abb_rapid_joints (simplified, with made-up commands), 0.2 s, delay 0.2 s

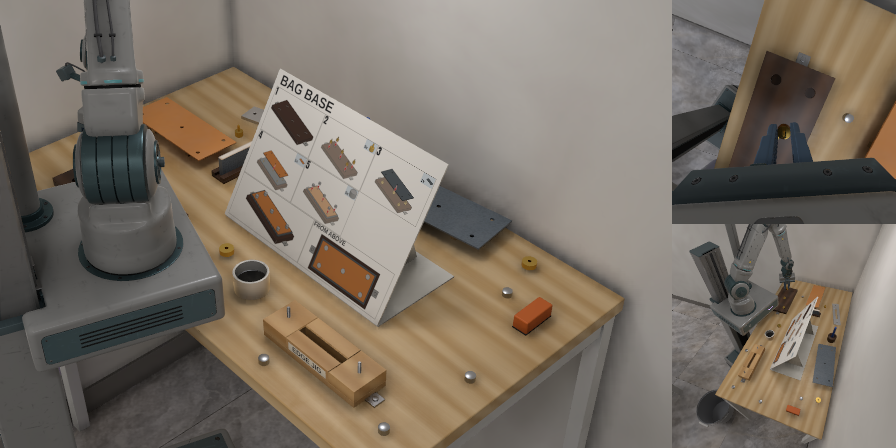R joints -70 30 10 131 8 14 -63, 107 390 101, -10 11 -99, 72 69 0, 16. Torso joints 599. Base. Camera -165 -1284 1202, 33 72 -62, 91 -41 0
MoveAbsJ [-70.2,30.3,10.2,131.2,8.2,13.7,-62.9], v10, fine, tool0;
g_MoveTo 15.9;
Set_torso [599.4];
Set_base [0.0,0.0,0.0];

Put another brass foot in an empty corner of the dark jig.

MoveAbsJ [-80.3,38.8,8.7,122.9,7.4,12.9,-58.2], v300, fine, tool0;
g_MoveTo 0.0;
